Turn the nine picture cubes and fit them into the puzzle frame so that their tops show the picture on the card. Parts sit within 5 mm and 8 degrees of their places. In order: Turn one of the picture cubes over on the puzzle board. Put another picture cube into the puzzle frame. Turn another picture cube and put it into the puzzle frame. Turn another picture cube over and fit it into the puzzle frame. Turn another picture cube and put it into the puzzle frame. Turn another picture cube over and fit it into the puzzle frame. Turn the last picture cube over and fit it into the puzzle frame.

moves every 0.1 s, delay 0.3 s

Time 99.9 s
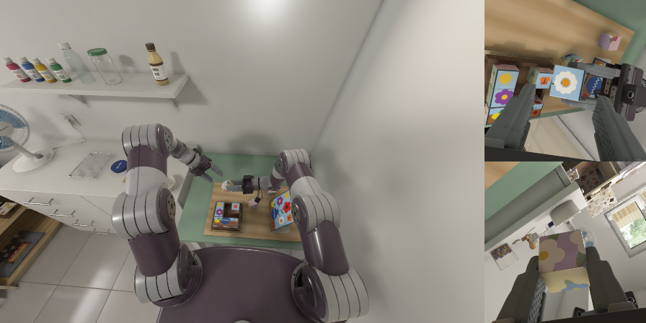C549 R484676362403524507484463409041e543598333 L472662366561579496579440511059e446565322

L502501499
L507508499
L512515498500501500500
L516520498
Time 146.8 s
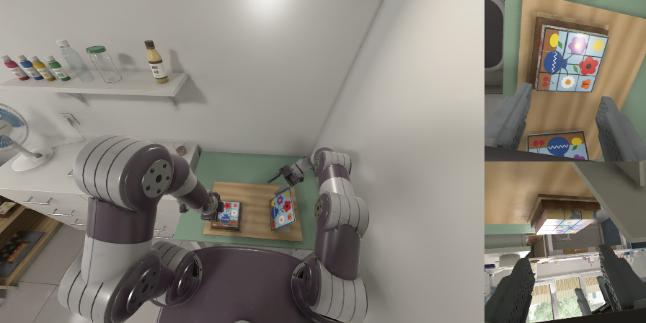C549 R539675358423554467541502409067e572595330 L477663323509596527505472596066e464542283

hold
hold
hold
hold
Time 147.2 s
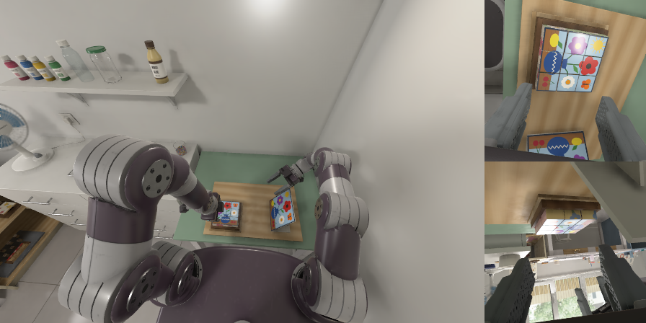C549 R539675358423554467541502409067e572595330 L477663323509596527505472596066e464542283

done
